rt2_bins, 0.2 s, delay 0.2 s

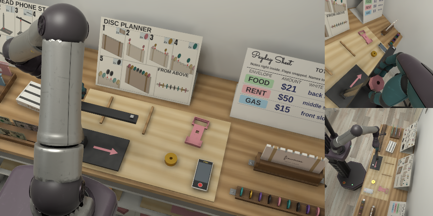R 453 177 333, 0 0 -100, 22 -98 -1, 41, tips 15 18 125, 24 74 125, 6 74 126, -10 41 59, -22 40 53. Base. Camera -233 -294 1359, 57 13 -81, 27 -96 3

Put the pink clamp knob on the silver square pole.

0 129 128 129 129 127 211 147 128 128 128 128 128 128 128 128 128 128 128 129 128 128 129 128 128 128
